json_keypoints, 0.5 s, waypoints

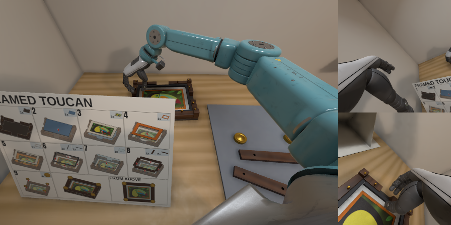R 646 -132 85, 0 -1 -100, 45 89 -1, 28, tips 15 25 124, 24 68 126, 7 68 126. L 389 193 482, 30 0 -95, -95 0 -30, 96, tips 15 12 123, 21 -106 124, 4 -106 125. Base. Head -28 49. Camera 182 -34 457, 58 -31 -76, -47 -88 0
{"right": {"points": [646.1, -130.1, 204.6, 634.8, -152.9, 84.9, 656.3, -110.3, 84.3], "thumb": [15.4, 25.5, 124.2], "index": [24.1, 68.1, 125.6], "middle": [6.9, 68.3, 125.7]}, "left": {"points": [352.9, 192.9, 595.9, 334.2, 193.2, 463.9, 444.6, 192.8, 499.2], "thumb": [15.2, 12.0, 123.1], "index": [21.2, -105.6, 124.2], "middle": [4.1, -106.2, 125.3]}, "base": [0.0, 0.0, 0.000], "head": [-0.487, 0.855]}

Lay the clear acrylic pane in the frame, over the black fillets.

{"right": {"points": [644.8, -132.3, 205.4, 633.4, -155.1, 85.8, 654.9, -112.6, 85.1], "thumb": [15.4, 24.8, 124.2], "index": [24.1, 67.9, 125.8], "middle": [6.8, 68.4, 125.6]}, "left": {"points": [350.2, 189.7, 597.1, 331.8, 190.4, 465.1, 442.2, 190.0, 500.7]}, "base": [-86.1, -67.5, -0.169]}
